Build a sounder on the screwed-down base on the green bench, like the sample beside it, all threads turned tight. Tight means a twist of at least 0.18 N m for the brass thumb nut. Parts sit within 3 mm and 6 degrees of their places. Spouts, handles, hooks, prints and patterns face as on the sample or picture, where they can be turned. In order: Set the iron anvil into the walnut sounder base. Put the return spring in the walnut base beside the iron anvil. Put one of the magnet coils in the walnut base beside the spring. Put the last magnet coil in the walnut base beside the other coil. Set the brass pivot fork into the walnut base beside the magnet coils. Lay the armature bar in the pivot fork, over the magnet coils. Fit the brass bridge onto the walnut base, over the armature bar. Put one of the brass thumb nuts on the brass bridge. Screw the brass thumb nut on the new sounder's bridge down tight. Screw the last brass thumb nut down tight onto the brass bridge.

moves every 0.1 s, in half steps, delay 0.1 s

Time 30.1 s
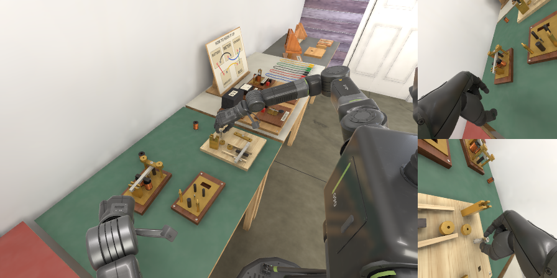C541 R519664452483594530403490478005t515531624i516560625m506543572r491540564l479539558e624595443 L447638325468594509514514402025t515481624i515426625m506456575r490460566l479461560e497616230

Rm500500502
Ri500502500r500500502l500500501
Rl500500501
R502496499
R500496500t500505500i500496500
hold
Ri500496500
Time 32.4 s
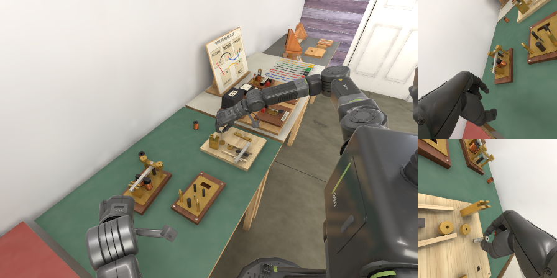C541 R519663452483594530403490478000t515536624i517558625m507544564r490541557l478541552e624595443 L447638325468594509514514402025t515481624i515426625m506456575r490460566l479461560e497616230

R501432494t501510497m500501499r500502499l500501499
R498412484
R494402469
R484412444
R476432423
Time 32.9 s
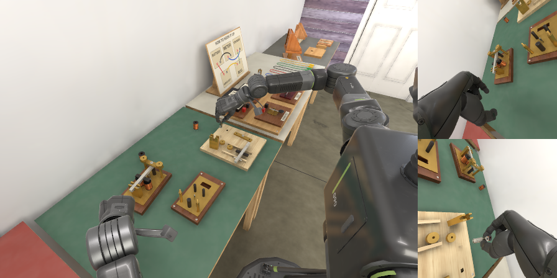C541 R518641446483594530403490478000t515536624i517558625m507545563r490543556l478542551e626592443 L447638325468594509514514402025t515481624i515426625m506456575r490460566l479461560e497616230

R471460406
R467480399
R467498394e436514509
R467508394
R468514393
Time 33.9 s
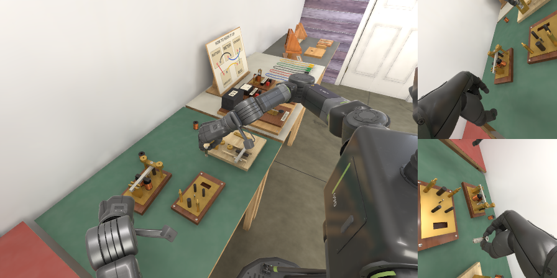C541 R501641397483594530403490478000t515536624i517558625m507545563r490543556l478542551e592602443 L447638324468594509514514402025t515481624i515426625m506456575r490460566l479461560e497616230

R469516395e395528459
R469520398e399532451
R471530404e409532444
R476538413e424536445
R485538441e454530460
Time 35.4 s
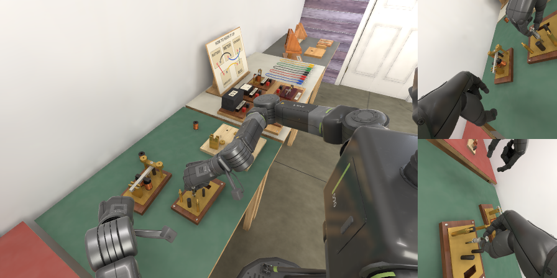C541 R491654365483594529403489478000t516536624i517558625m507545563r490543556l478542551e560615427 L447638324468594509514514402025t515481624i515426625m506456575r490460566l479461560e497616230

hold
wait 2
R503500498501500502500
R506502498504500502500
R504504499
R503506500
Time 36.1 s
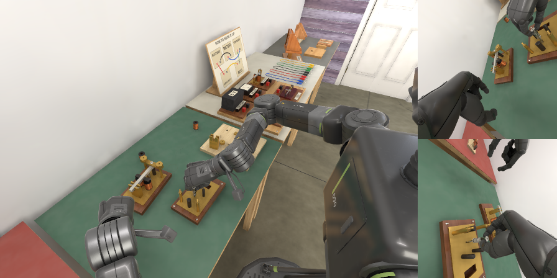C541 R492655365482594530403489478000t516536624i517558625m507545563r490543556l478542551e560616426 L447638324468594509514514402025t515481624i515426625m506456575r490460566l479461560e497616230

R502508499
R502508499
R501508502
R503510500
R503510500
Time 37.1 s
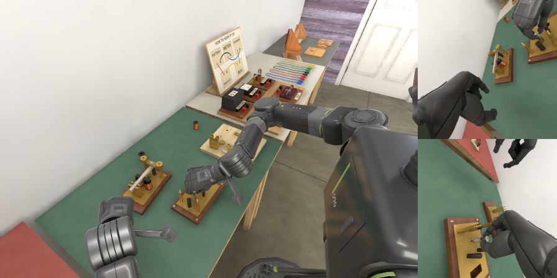C541 R492660365482593531403489478000t516536624i517558625m507545563r490543556l478542551e561619426 L447638324468594509514514402025t515481624i515426625m506456575r490460566l479461560e497616230

R503508500
R503508500e500498500
hold
R500500500t500509498i501489496
hold
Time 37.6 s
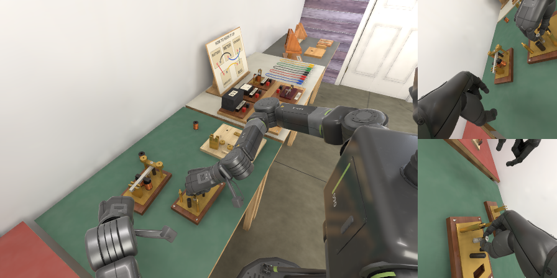C541 R492662365482593531403489478000t516536624i517558625m507545563r490543556l478542551e561619426 L447638324468594509514514402025t515481624i515426625m506456575r490460566l479461560e498616230

hold
hold
Rt501505498i501495498
Rt500500499i500499500
Rt500499500i500501500
Rt500498500i500502500
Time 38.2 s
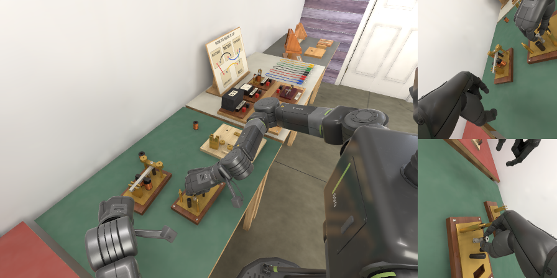C541 R492662365482593531403489478002t515534624i516558625m507545563r490543556l478542551e561619426 L447638324468594509514514402025t515481624i515426625m506456575r490460566l479461560e498616230

R503498500t500498500
Rt500497500i499503500
Rt500497500i499503500m500500501
Ri499503500m500500502r500497503l500499501
Ri500502500m500499507r500498506l501498505
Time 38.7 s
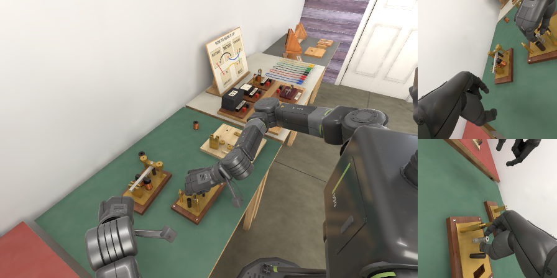C541 R492662365482593531403489478007t515531624i515562625m507545563r490542556l478542551e561619426 L447638324468594509514514402025t515481624i515426625m506456575r490460566l479461560e498616230

Rm500499504r500499505l500498504
R503488500m499499507r500500503l501498506
R501468502m499500505r500500502
R501462527m500500505r500500502l501499504
R500474568r500500502
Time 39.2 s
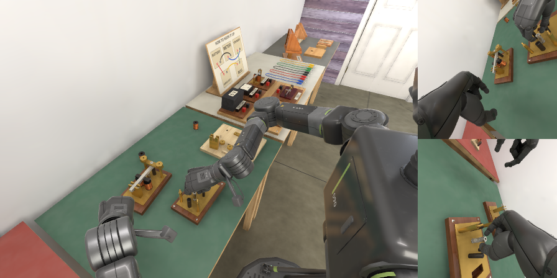C541 R492660365482593531403489478008t515530624i515564625m506543571r490540562l479539557e561618426 L447638324468594509514514402025t515481624i515426625m506456575r490460566l479461560e498616230

R500490601t500494500i500506500r500500502
R498498612t500490500i500510500m500500501r500500502e576470550
R498502615r500500502e577470544
R498502612501500502500e568472533
R498502612
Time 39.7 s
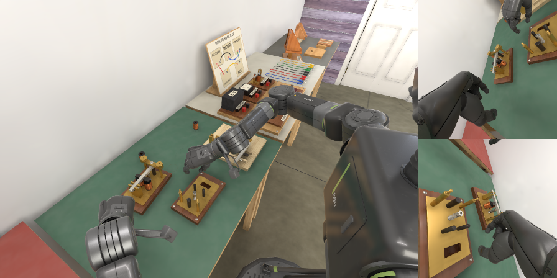C541 R491657389482593531403489478020t515522624i516572625m507543574r490540565l479539560e577611437 L447638324468594509514514402025t515481624i515426625m506456575r490460566l479461560e497616230

R498504612503500500500
R498504612
R498504612
R498504612
R498504612501502502500
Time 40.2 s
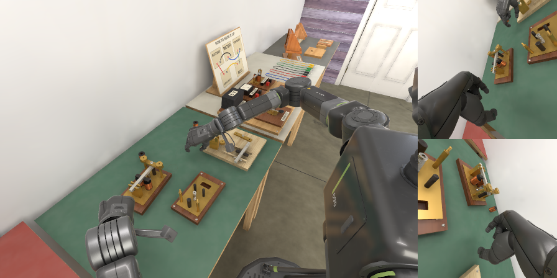C541 R490659419482593532403489477023t515520624i515574625m507543574r490540566l479539560e592605443 L447638324468594509514514402025t515481624i515426625m506456575r490460566l479461560e497616230

R498502612
R497502611e511482504
R497504611503500500500
R497504611
R499506610
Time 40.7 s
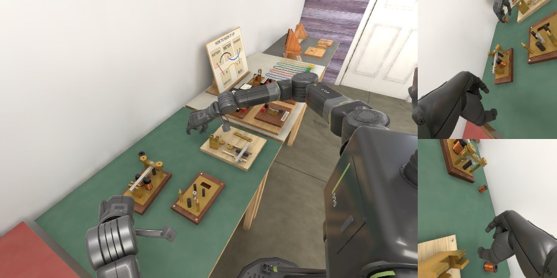C541 R489660449482593533403489478023t515520624i515574625m507543574r490540566l479539560e597602444 L447638325468594509514514402025t515481624i515426625m506456575r490460566l479461560e497616230

R498506608
R498508590
R499510564
R500508536503500500500
R501502514
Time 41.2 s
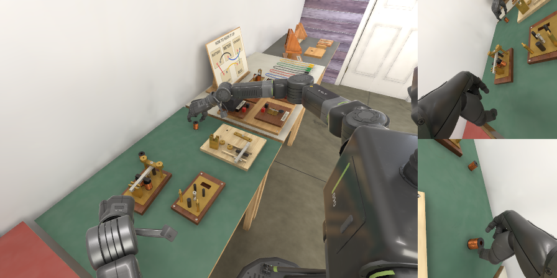C541 R488663474482593533403489478023t515520624i515574625m507543574r490540566l479539560e592604443 L447638325468594509514514402025t515481624i515426625m506456575r490460566l479461560e497616230

hold
hold
hold
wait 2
R499496496
R501494494
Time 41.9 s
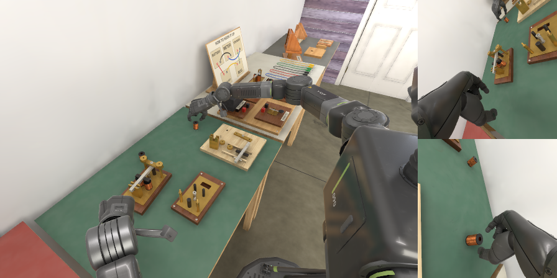C541 R488664476482592534403489478023t515520624i515574625m507543574r490540566l479539560e592604443 L447638325468594509514514402025t515481624i515426625m506456575r490460566l479461560e497616230

hold
hold
R500498497
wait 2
R500504497
R500512497
R500518497
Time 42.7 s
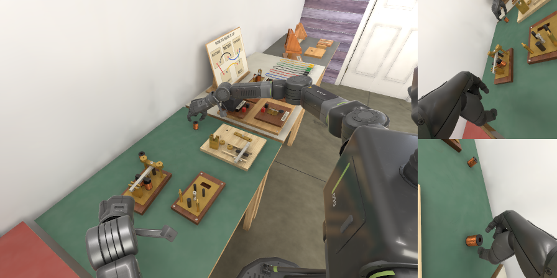C541 R488664476482592534403489478023t515520624i515574625m507543574r490540566l479539560e592605443 L447638325468594509514514402025t515481624i515426625m506456575r490460566l479461560e497616230

R499518498t500503500i500497500
R500518497t500505500i500495500
R502514499
R502506499t500504500i500495500
Rt500503500i500495500
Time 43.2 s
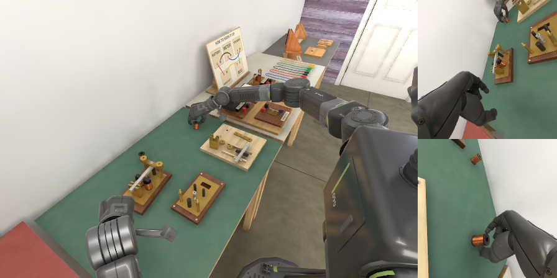C541 R488670476482592534403489478017t515524624i516570625m507543574r490540566l479539560e590607442 L447638325468594509514514402025t515481624i515426625m506456575r490460566l479461560e497616230

Rt500503500i500495500
Rt500504500i500495500
Rt500501500i500498500
Rt500506499i500493498m500500498r500500499l500501499
Rt501512497i502488496m500500497r500500497l500500497
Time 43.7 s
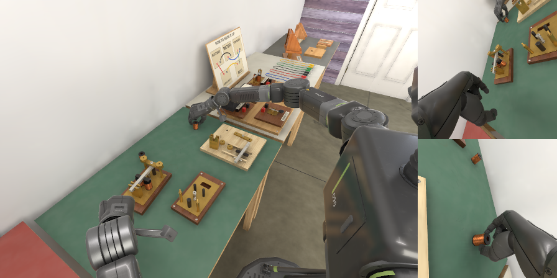C541 R488670476482592534403489478012t515527625i515565626m507543574r490540566l479539560e590607442 L447638325468594509514514402025t515481624i515426625m506456575r490460566l479461560e497616230

Rt501514496i502486495m500500497l501500497
Rt501515496i502486496m500500497r500500497l501500497
R502492496m500500497r500500497l501501497
R502482496m500500497
R502472483500498500500m500500497r500500497l500500498
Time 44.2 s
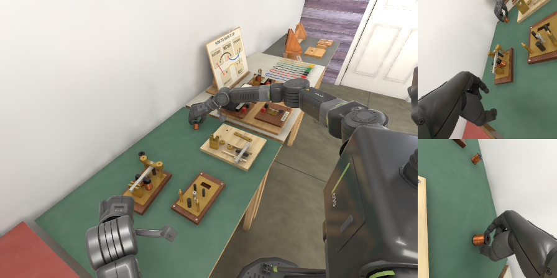C541 R488670476482592534403489478011t515528624i515564625m507544570r490540562l479539555e590607442 L447638325468594509514514402025t515481624i515426625m506456575r490460566l479461560e497616230

R503466458500496500500m500500497l500500498
R503466429500494500500m500500497r500501497l500500498
R505470405500494500500e523476507
R505474392500494500500m500500497l500501499e519480505
R505478385500492500500m500501498r499501499l500501499e512488503
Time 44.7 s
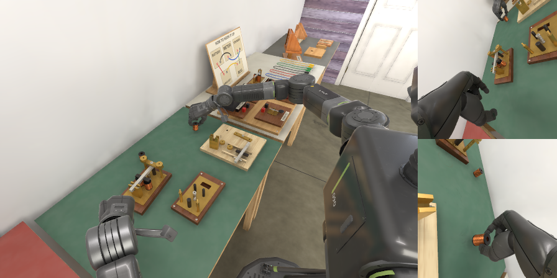C541 R488663463481592534404489475011t515528624i515564625m507544565r490541558l479540552e595603444 L447638325468594509514514402025t515481624i515426625m506456575r490460566l479461560e497616230

R504480388500492500500
R506480390500492500500
R506478387499492498500m500501499r500501499l500501499
R506478387499492498500
R505480385500492500500
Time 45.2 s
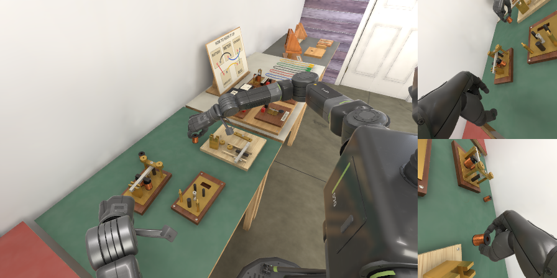C541 R489658434479592532406490468011t515528624i515564625m507545563r490542557l478541551e597602444 L447638325468594509514514402025t515481624i515426625m506456575r490460566l479461560e498616230

R503480386498490501500
R504480388500490500500e465504494
R506480390500492500500e458504492
R506480390500492500500e453508488
R506480390500492500500e444510483
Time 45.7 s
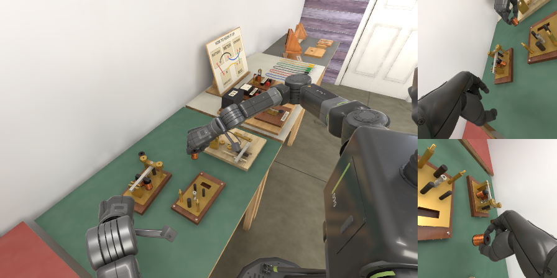C541 R490653402476592530409489460012t515528624i515563625m507546562r490542556l478542551e587604442 L447638324468594509514514402025t515481624i515426625m506456575r490460566l479461560e497616230

R506482387500492500500
R506486390500492500500
R506492410500492500500
R505506441
R504510469
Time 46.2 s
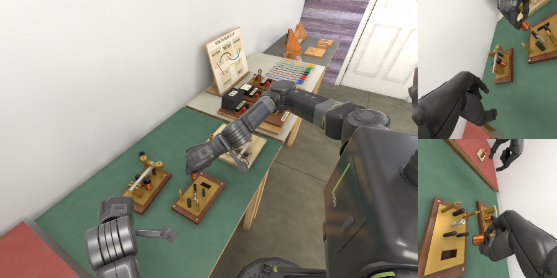C541 R491650378474592529412489454011t515528624i515564625m507546562r490542556l478542551e574607437 L447638324468594509514514402025t515481624i515426625m506456575r490460566l479461560e497616230

R501506489
hold
hold
R503498500
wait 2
R503498500
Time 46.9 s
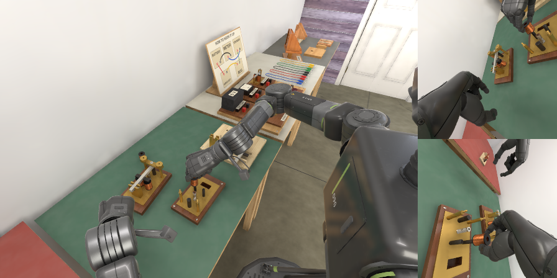C541 R491652374474592529412489454011t515528624i515564625m507546562r490542556l478542551e571609435 L447638324468594509514514402025t515481624i515426625m506456575r490460566l479461560e497616230

hold
R503498500
Rt500515496r500501499
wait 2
R501498502499500498500
R501500502498500494500
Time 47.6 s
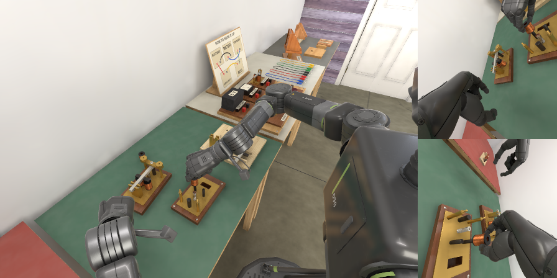C541 R491652374474592528412490454011t515528624i515564625m507546562r490543556l478542551e572609435 L447638324468594509514514402025t515481624i515426625m506456575r490460566l479461560e497616230

R501504502498500494500
R500506500
R502510499
R502508499
R503508498
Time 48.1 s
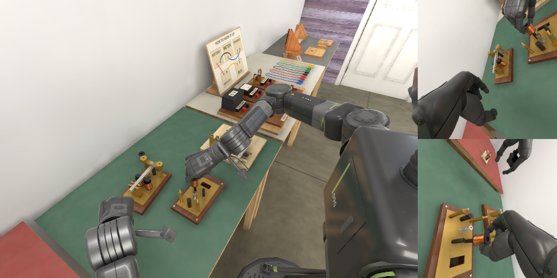C541 R491654374477593527412492454011t515528624i515564625m507546562r490543556l478542551e571609435 L447638324468594509514514402025t515481624i515426625m506456575r490460566l479461560e497616230

R502508499
R502510499
R503510500
R503508500
R503508500
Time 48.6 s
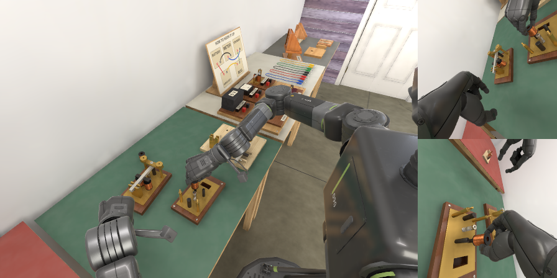C541 R491657374477593527412492454011t515528624i515564625m507546562r490543556l478542551e572611435 L447638324468594509514514402025t515481624i515426625m506456575r490460566l479461560e497616230

R502508499
R502508499
R502508499
R502508499e496496498
R502510499e496496498
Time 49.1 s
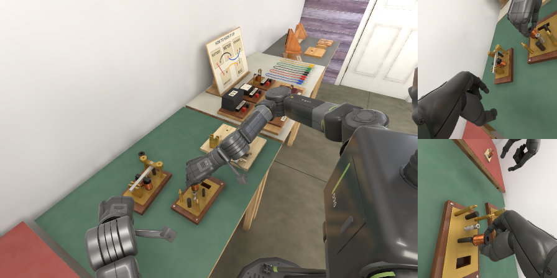C541 R491660374477593527412492454011t515528624i515564625m507546562r490543556l478542551e572612435 L447638324468594509514514402025t515481624i515426625m506456575r490460566l479461560e497616230

R502508499e499502498
R502508499
R502508499
R503508500
R503508500
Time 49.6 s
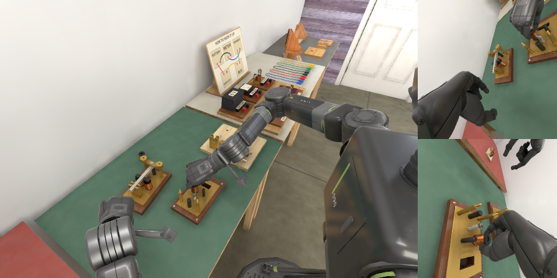C541 R491663374477593527412492454011t515528624i515564625m507546562r490543556l478542551e572613434 L447638324468594509514514402025t515481624i515426625m506456575r490460566l479461560e497616230

R503506500
R502502499
hold
hold
R502500499t500507498i501493498
Rt501500500i500499500
